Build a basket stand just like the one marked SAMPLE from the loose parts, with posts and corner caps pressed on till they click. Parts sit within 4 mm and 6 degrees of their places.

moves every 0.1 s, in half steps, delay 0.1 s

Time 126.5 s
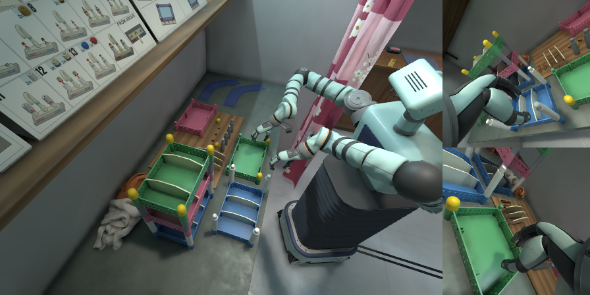C549 R553698435499600501401499485038t513514605i520564605m505564605e610649505 L562668373490599500599510508038t513486604i520436606m505435606e613595310

R490504490500490500500 L524414451498512487500
R498506495 L521454457498510490500
R501506498 L516500466500506491500
L508524481
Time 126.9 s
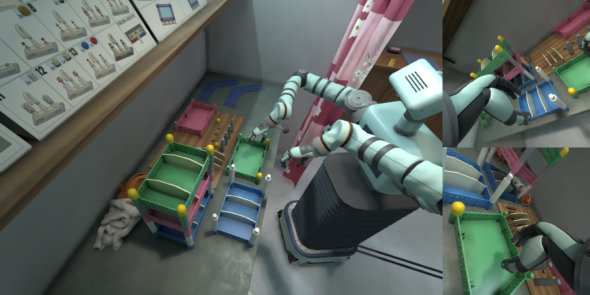C549 R550699432500600500403500476038t513514605i520564605m505564605e608650504 L567653363497600500600503500038t513486604i520436606m505435606e624593296

L503528495499500497500
L503520499
L503510499
hold
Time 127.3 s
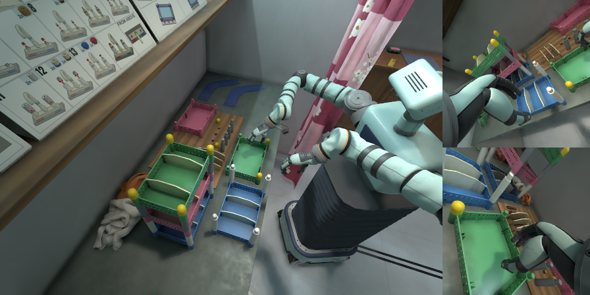C549 R550700432499600500403500476038t513514605i520564605m505564605e608651503 L568658360500600500600500499038t513486604i520436606m505435606e623595294

hold
hold
hold
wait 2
B506500493
